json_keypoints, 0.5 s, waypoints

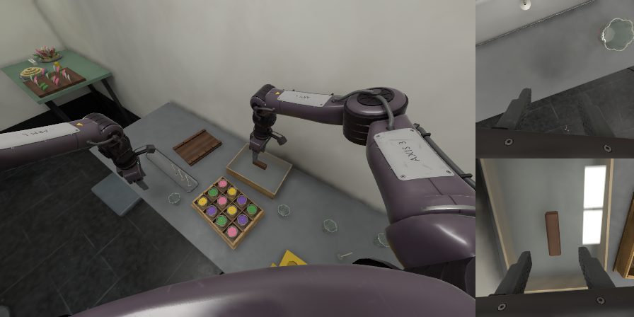R 599 -178 982, 0 0 -100, -74 68 0, 58. L 544 311 970, 0 0 -100, -95 -31 0, 58. Base. Head -9 52. Camera 131 -11 1573, 61 -9 -79, -15 -99 0
{"right": {"points": [598.7, -178.4, 1101.5, 627.8, -204.9, 981.6, 570.0, -152.0, 981.5]}, "left": {"points": [544.0, 312.0, 1090.1, 507.1, 299.3, 970.1, 580.8, 323.5, 970.0]}, "base": [0.0, 0.0, 0.000], "head": [-0.153, 0.901]}

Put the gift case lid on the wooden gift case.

{"right": {"points": [590.2, -189.4, 1042.1, 619.0, -215.8, 922.1, 561.2, -163.0, 922.1]}, "left": {"points": [545.4, 311.7, 1089.2, 508.1, 299.0, 969.4, 581.8, 323.3, 969.1]}, "base": [0.1, 0.0, 0.000], "head": [-0.151, 0.900]}
